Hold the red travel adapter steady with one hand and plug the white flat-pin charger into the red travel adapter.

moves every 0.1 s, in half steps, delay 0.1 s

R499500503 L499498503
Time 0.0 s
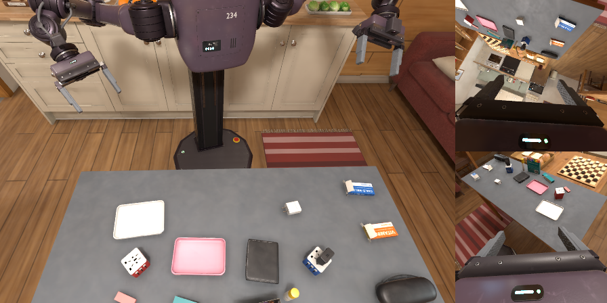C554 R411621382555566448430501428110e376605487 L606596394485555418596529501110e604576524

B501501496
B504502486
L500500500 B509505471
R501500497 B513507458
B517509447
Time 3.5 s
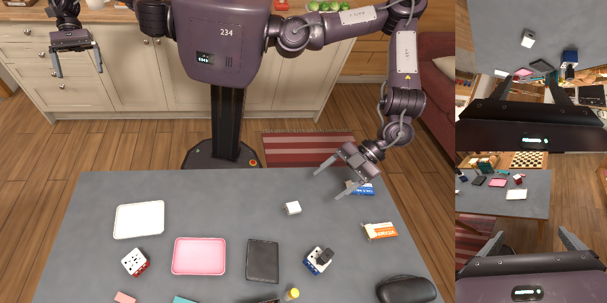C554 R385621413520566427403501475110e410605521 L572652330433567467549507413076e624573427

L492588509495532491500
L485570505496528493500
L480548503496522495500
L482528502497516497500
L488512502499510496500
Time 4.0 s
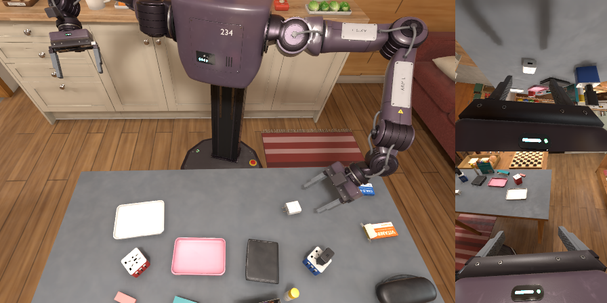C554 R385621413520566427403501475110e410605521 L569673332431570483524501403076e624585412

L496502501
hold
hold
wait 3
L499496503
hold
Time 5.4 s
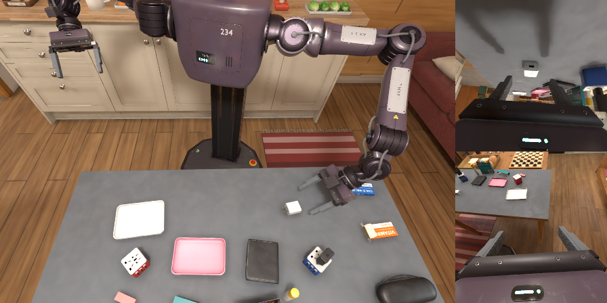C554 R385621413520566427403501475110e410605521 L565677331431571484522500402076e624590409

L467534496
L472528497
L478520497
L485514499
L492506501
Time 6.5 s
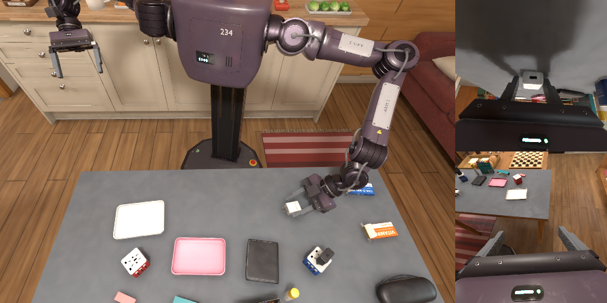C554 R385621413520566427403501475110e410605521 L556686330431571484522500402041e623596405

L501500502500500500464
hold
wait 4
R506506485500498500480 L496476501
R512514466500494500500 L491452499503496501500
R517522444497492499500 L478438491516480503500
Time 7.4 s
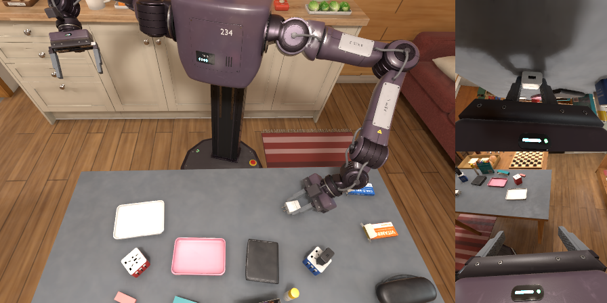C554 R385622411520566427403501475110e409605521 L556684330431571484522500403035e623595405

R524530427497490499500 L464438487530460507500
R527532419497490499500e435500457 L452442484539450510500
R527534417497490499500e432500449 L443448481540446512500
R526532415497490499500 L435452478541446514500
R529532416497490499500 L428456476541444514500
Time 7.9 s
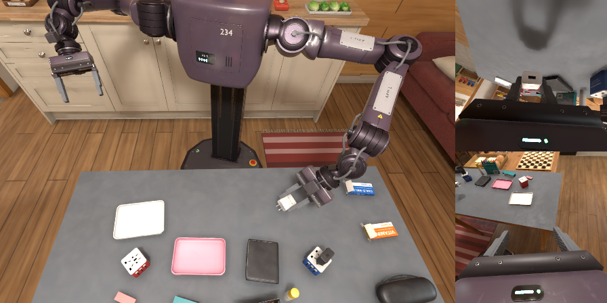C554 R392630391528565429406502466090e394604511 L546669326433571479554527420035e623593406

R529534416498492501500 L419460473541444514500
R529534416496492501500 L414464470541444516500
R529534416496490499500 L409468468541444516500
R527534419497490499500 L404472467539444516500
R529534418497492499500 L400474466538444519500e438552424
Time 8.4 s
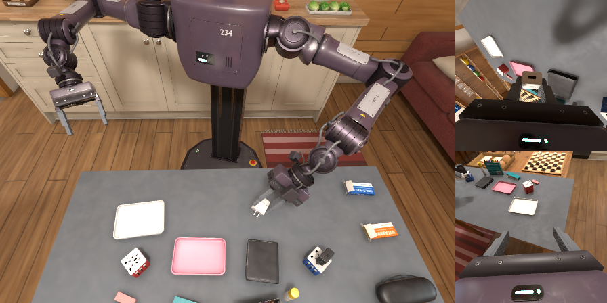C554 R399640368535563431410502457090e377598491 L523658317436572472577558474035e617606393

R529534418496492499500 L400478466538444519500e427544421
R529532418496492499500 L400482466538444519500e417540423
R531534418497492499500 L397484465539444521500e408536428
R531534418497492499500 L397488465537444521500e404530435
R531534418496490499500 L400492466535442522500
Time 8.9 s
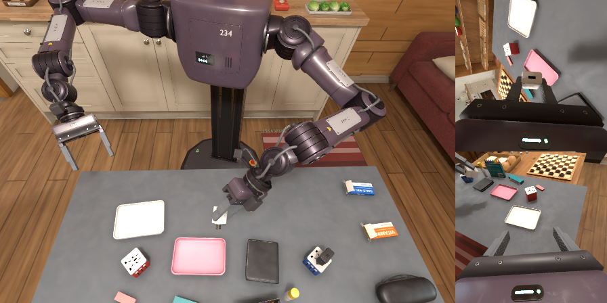C554 R407650344542561433414503449090e367594465 L495653307440572466562569537035e596618373

R531534418496490499500 L402494468536442524500
R534534419496490499500e508498394 L405496469534444526500
R536534420495490497500 L409500469534444526500
R536534418495490497500 L416504469534444526500
R536536420496490499500 L423506473532444527500
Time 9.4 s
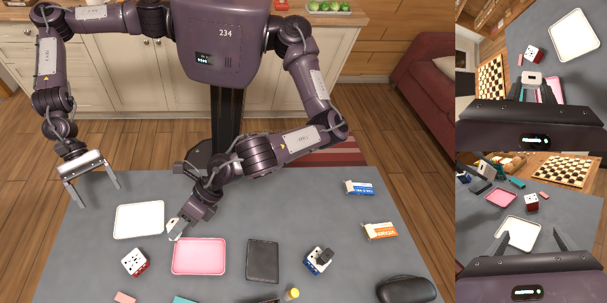C554 R417661319550558436420503440090e370594432 L465653297444572459509554584035e564624360

R538534424494488500500 L430508475532442527500
R538532432493488498500 L438512479531442530500
R536530439495490497500 L447512480530444532500
R534526451496490499500 L459516484530444532500
R531520460496492499500 L470520487529446530500
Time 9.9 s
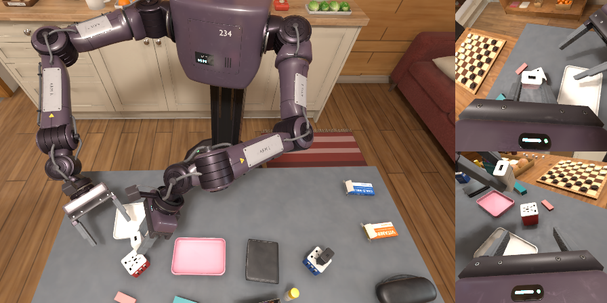C554 R426670301557555439427501432090e378600415 L448656290448572453456525586035e548627361

R523516473496494499500 L482520491521460525500
R518512483497494499500 L490518497514474516500
R511504494 L498510501507486508500
hold
R503498501498500501500
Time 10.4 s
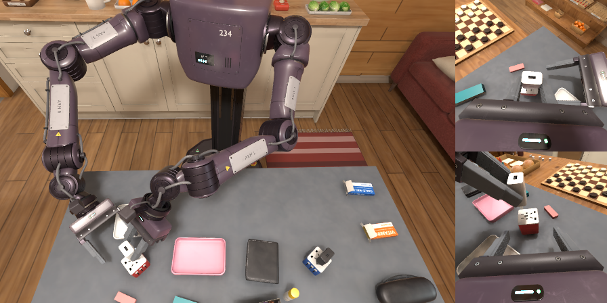C554 R431675294562553442431501427090e384604406 L442661288451571449427500569035e540632364

R503498501
hold
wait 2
R501496504
R503494503 L505496503
hold
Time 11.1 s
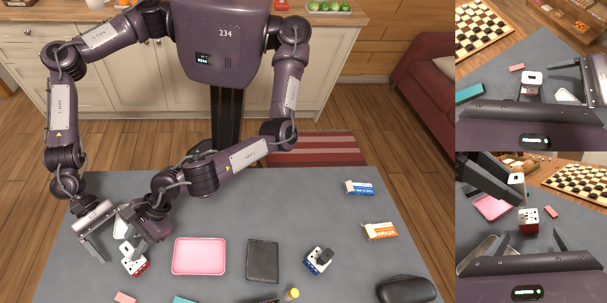C554 R431675294562553442431500427090e384604407 L442661288451571449428500569035e540632364

hold
hold
R515508493 L503504503
R528518482500500500476 L504510505
R536526475 L506516504
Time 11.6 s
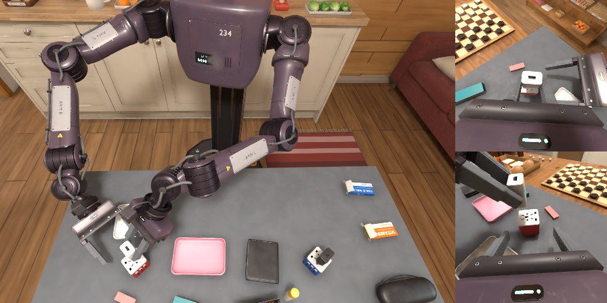C554 R433676293562553442431500427090e385605406 L443662288451571449428500569035e541632364

R537526473 L505516503
R534524476 L503516503
R529518480 L504514505498498501500
R521514487 L503510503
R516508490 L503506503
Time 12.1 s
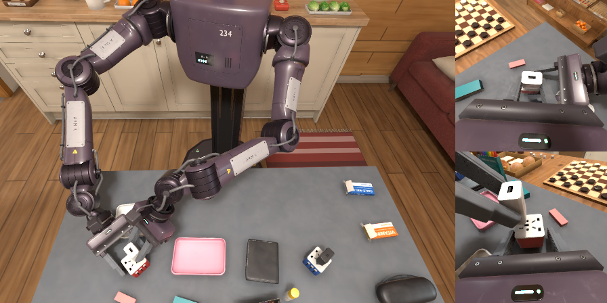C554 R442683286562553442431500427066e395610398 L443666289452571448427500568035e542634365

hold
L501500502
hold
R503498501500500500460
R503498501500500500460
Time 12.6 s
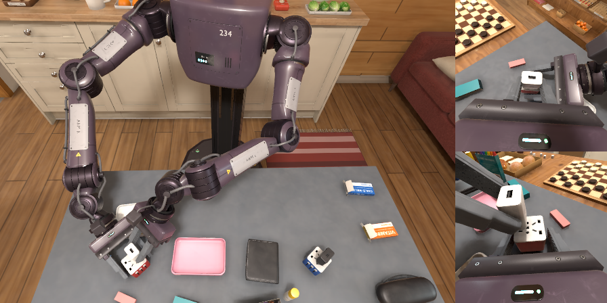C554 R443684285562553442431500427066e397612396 L443667289452571448427500568035e543635366

R503498503501500502460
hold
R501498502500500500460
R501498504500500500490
R501498504500500500490
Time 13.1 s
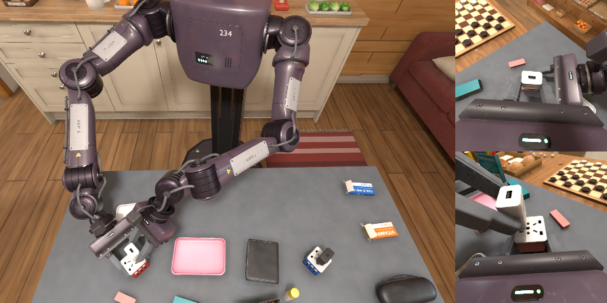C554 R443684284561553442431500427050e397612396 L443667289452571448427500568035e543635366

R501502502500500500490
R503504501
hold
L503498501
hold
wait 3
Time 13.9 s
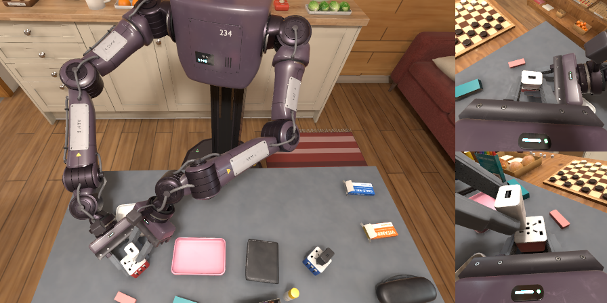C554 R443684284561553442431500427050e398612396 L443667289452571448427500568035e542635366

L500502500
L499504498502502499500
L500504500
L501504502
L503506501
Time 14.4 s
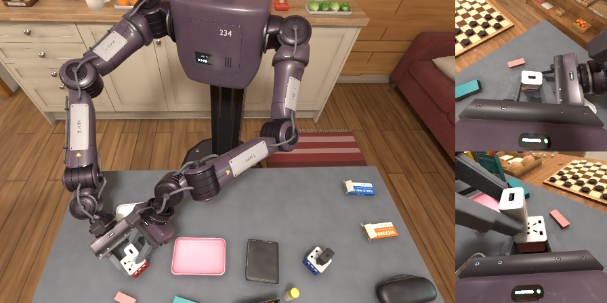C554 R443684284561553442431500427050e398612396 L443668288451571449428500569035e542634365

L503504501
L503502501
hold
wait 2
L503504501
L503508501
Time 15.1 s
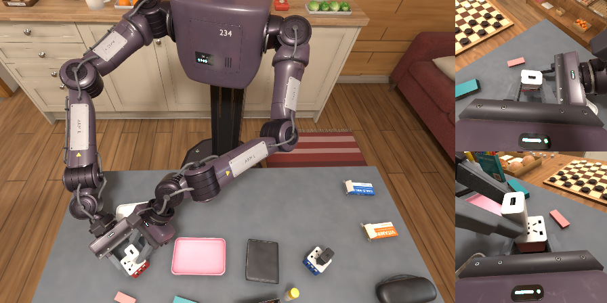C554 R443684284561553442431500427050e398612396 L443669288451571449428500569035e542635366

L503512501
L503514501
L503518501
L503518501501500497500
L503520501503500497500
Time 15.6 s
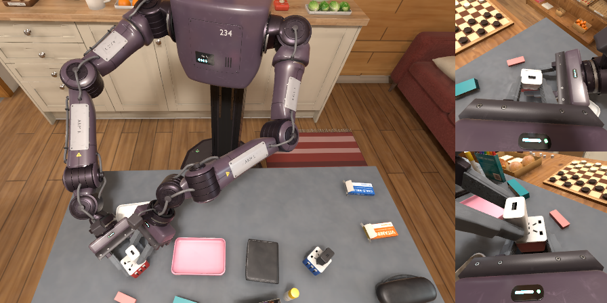C554 R443684284561553441431500427050e398612396 L443671288451571449428500569035e542635366

L503524501
L503528503
L503530503505500496500
L503528501
hold
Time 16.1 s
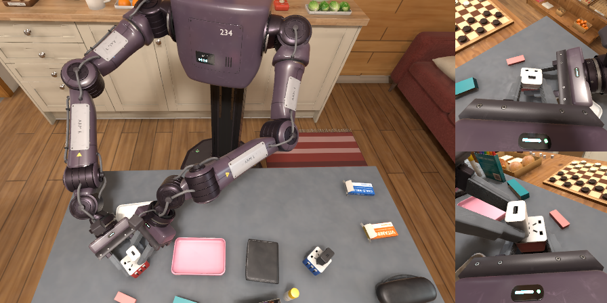C554 R443684284561553441431500428050e398612396 L443673288451571449428500569035e542636366

hold
L503512501502500499500
L503500501500500500500
L503494501
L503492501
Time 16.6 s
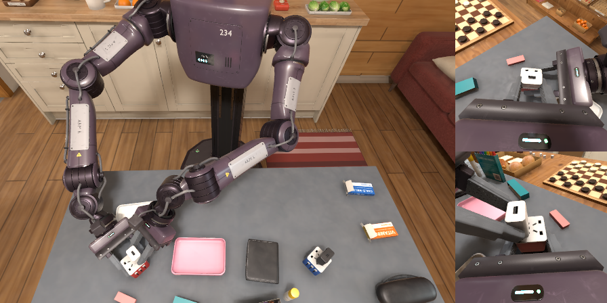C554 R443684284561553441431500428050e398612396 L443672288451571449428500569035e542636366

hold
hold
L501494504
R500504506500500500524 L501498504501500502521
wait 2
L503500501
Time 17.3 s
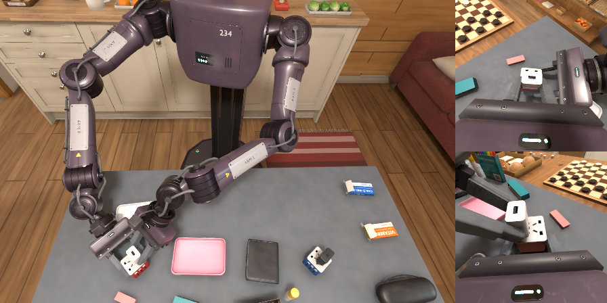C554 R443684284562553442431500427050e397612396 L443672288451571449428500569044e542636366

L503502501500500500500
hold
R503496501
hold
R501496504 L503498503
R493490511 L509486508e506494494
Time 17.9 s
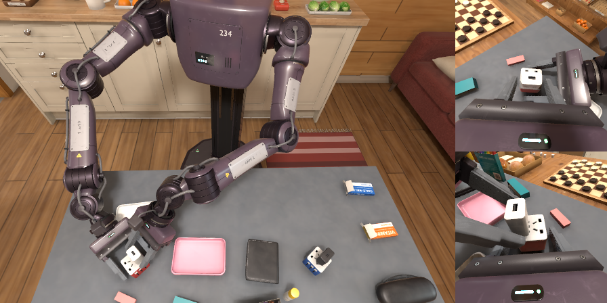C554 R443685285562553442431500427074e397612396 L443672288451571449428500569056e542636366

R483480518 L516472516
R472464530 L523450524
R465450539 L527436529
R461440541 L527428531
R462436538 L529426530
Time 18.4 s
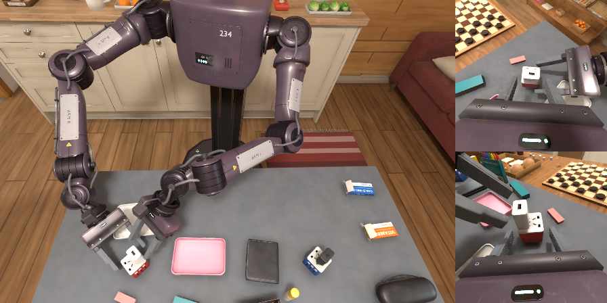C554 R437678290561553441431500428074e389607403 L447663293451571449428500569056e546636366

R465434535 L529424528
R469434534e471460533 L528424526
R475442527 L522432522
R482454521 L517446518
R494476513 L510472511
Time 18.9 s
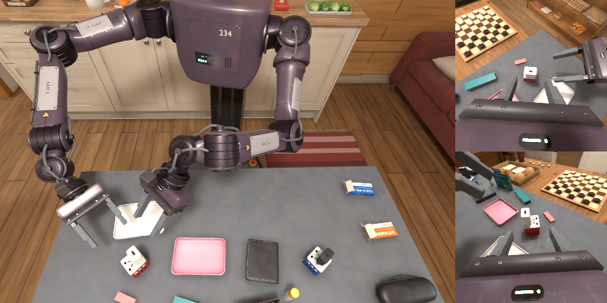C554 R427659300561553441431500428074e377595415 L454642300451571449427500569056e545634365

R501492504 L506490504
hold
hold
hold
hold
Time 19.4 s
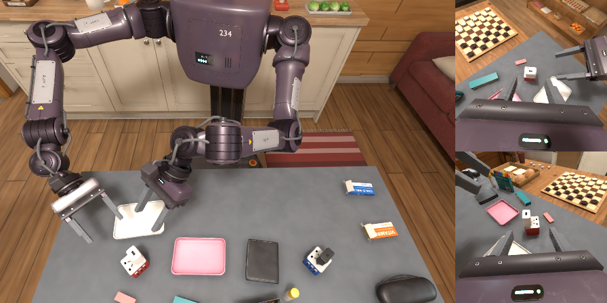C554 R426658300562553442431500427074e377595416 L455640301451571449427500569056e544634364

hold
R501498502
hold
hold
hold
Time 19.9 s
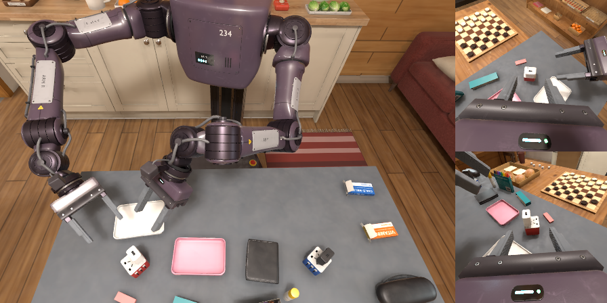C554 R426658301562553442431500427074e377595416 L455640301451571449428500569056e544634364

hold
hold
hold
hold
hold
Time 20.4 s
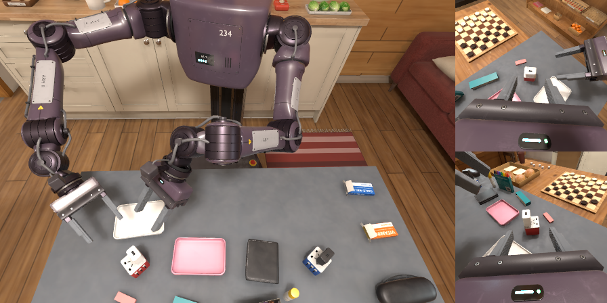C554 R426658301562553442431500427074e377595416 L455640301451571449428500569056e544634364

done
